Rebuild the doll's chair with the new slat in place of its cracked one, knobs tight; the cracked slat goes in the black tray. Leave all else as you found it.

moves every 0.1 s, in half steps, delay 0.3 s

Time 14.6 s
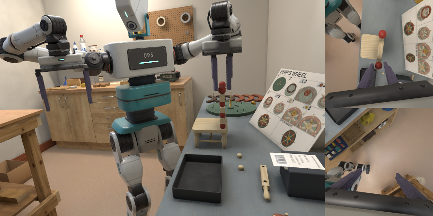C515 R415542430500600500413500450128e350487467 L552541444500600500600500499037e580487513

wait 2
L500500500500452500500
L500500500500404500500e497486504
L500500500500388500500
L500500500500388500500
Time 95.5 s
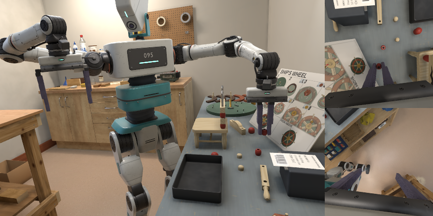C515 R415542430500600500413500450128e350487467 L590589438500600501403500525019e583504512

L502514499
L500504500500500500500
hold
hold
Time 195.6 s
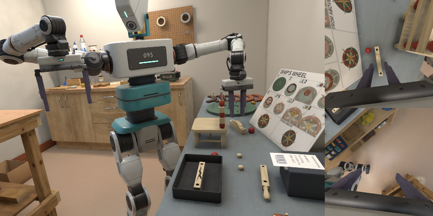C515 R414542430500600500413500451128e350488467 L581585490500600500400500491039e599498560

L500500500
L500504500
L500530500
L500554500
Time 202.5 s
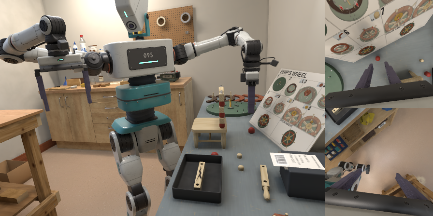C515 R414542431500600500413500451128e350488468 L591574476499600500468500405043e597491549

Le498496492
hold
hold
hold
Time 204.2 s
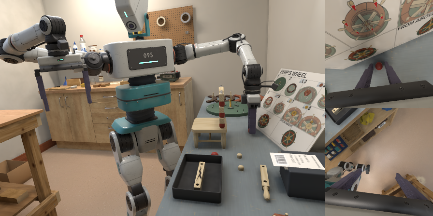C515 R414542431500600500413500451128e350488468 L592598476500600500475500403043e598500545

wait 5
L500470500500494500500
L499436498500486500500
L495406498500478500500
L491390500500472500500e495454521
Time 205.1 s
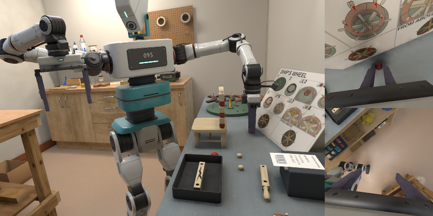C515 R414542430500600500413500451128e350488468 L592598476500600500475500403026e598500545

L484384499502466499500
L474386497503462501500
L464390495501458502500
L458392496500458500500
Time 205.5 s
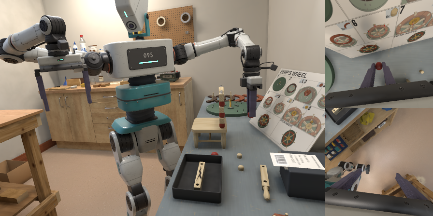C515 R414542431500600500413500451128e350488468 L591576476500600499493499400026e598493549

L451394495502458499500e479448490
L443398493503458501500e477446485
L435404490501462502500e473446482
L428414491501466502500
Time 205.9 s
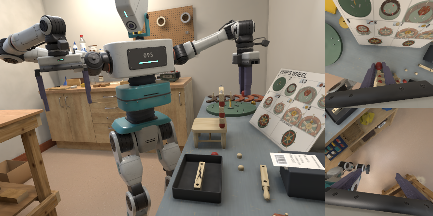C515 R414542431500600500413500451128e350488468 L583552475500600499525499403026e595483550

L427436492500472500500
L431466492500480500500
L450506494501488502500
L470538495
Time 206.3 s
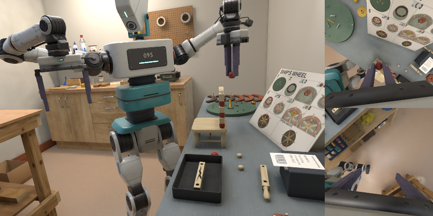C515 R414542431500600500413500451128e350488468 L568531474500600500551500414026e589471546

L487550497499498503500
L497548499
L500536500
L500524500
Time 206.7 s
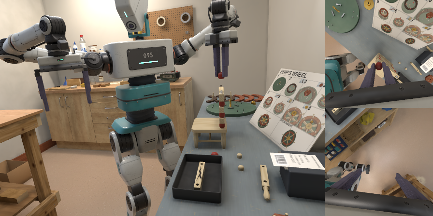C515 R414542430500600500413500451128e350488468 L558534473500600500557500418026e586468542

L500512500
hold
hold
L500504500500550500500
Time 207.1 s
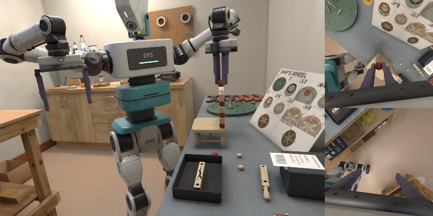C515 R414542430500600500413500451128e350488468 L558541473500600500557500418026e588471542

L500504500500600500500e507514496
L500504500500618500500
L500504500500620500500
L500504500500620500500
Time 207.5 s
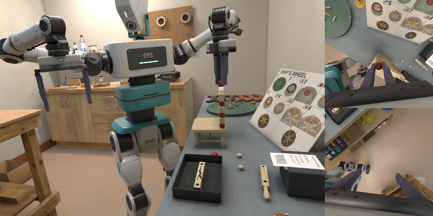C515 R414542431500600500413500451128e350488468 L558541473500600500535500406026e589472542

L500504500500620500500e507518496
L500504500500620500500
L501504502500620500500
L501504502500620500500
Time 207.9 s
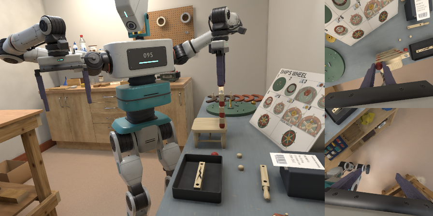C515 R414542431500600500413500451128e350488468 L558541472500600500449500414026e590476540

L501504502500620500500e505514497
L501504502500620500500
L501504502500620500500
L501504502500620500500
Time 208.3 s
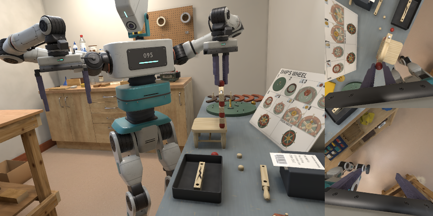C515 R414542431500600500413500451128e350488468 L558541472500600500401500486026e592480540

L501504502502620499500e503512496
L503504501502620499500
L503504501500620500500
L503504501500620500500
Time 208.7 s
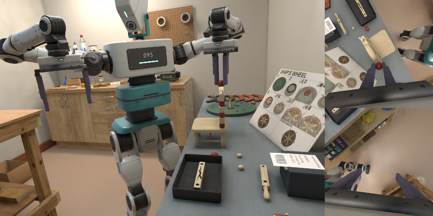C515 R414542431500600500413500451128e350488468 L558541472500600499420500560026e593484539

L503504501499620498500e503512496
L502504499499620498500
L502504499500620500500
L502504499500620500500e503512496
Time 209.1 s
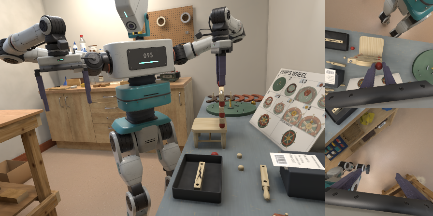C515 R414542431500600500413500451128e350488468 L558541473499600500498500600026e594487538

L502504499499620498500
L502504499499620498500
L502504499500612500510
L502504499500572500500
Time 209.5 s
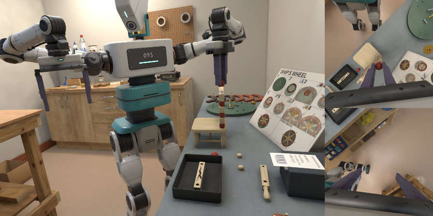C515 R414542431500600500413500451128e350488468 L558541473500600500583500555026e594489537

hold
hold
hold
hold
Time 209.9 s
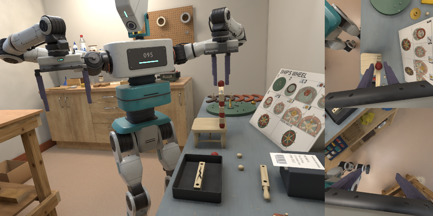C515 R414542431500600500413500451128e350488468 L558542473500600500600500494036e595492536

L500498500500454500500e497486504
L500498500500406500500
L500498500500390500500
L500500500500388500500
L500500500500388500500e497484504
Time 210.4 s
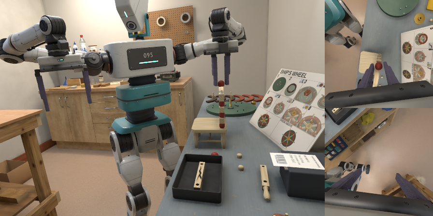C515 R414542430500600500413500451128e350488468 L558542473500600500598500517036e595491536

L500500500500388500500
L500500500500388500500
L500500500501388502500
L500500500498388501500e496484506
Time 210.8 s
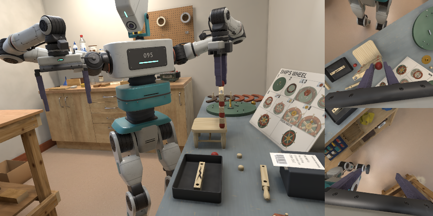C515 R414542430500600500413500451128e350488468 L558541473500600500552500585036e594489537

L500500500500388500500
L500498500500388500500
L499500498500388500500
L500500500500390500500e496484506
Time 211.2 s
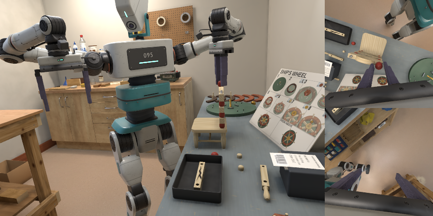C515 R414542430500600500413500451128e350488468 L558542473500600500470500595036e594486538

L500498500500390500500
L500498500498388501500
L500500500500388500500e495482507
L500500500500388500500
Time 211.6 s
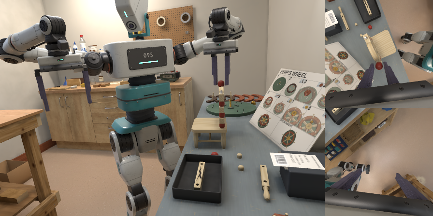C515 R414542430500600500413500451128e350488468 L558541473500600500409500541036e593483539

L500500500499388498500
L500500500500388500500
L500500500500388500500e493480504
L500500500500388500500
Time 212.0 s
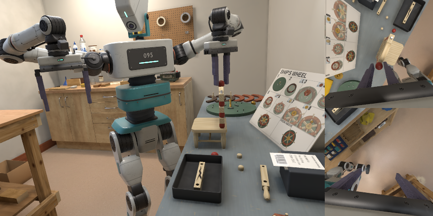C515 R414542430500600500413500451128e350488468 L558541472500600500409500459036e592479540

L500500500500388500500
L500500500500388500500e491480504
L500498500500388500500
L498498501500390500500
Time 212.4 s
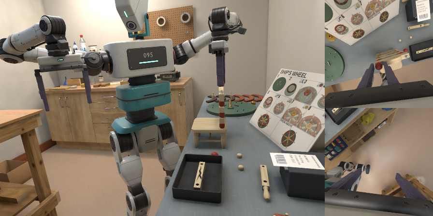C515 R414542431500600500413500451128e350487468 L558541473500600500471500404036e590476541

L500500500500396500464
L500500500500436500500e492484502
L500500500500478500500
hold
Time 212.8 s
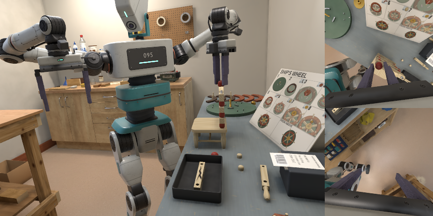C515 R414542431500600500413500451128e350488468 L558541473500600500552500414036e588472541

hold
hold
hold
hold
L500500500500548500500
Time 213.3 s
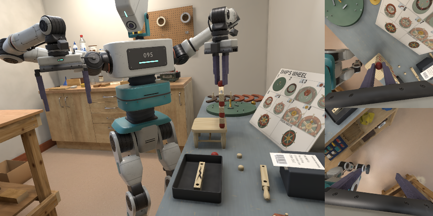C515 R414542431500600500413500451128e350487468 L558541473500600500567500426026e587469542

L500500500500596500500
L500500500500614500500
L500500500500614500500e507518496
L500500500500614500500
L500500500500616500500
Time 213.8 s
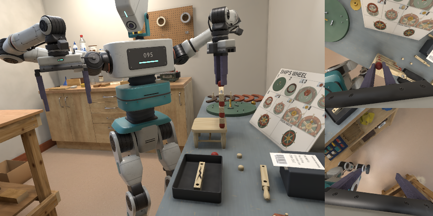C515 R414542431500600500413500451128e350488468 L558541473500600500527500404026e589472541

L500500500500616500500
L500500500500614500500e505514497
L500500500500614500500
L500500500500614500500
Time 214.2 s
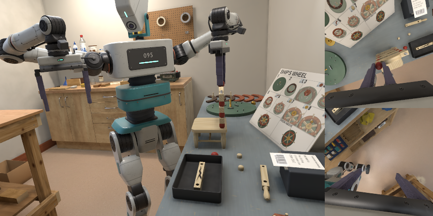C515 R414542430500600500413500451128e350488468 L558541473500600500443500418026e591476541

L500500500500616500500
L500500500500616500500e504512496
L500500500500614500500
L500500500500614500500
